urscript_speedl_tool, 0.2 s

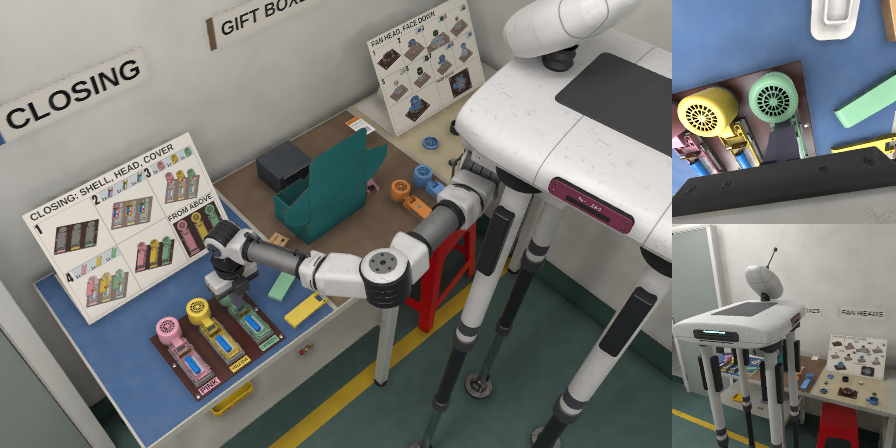R -222 1239 814, 2 100 -3, 76 0 65, 0. Base. Camera 1283, 1 76 65, 100 -1 0

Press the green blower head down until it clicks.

speedl(in_tool([0.001, 0.000, 0.020, 0.00, 0.00, 0.00]), a=5)
rq_move(255)
set_base([0.000, 0.000, 0.00])
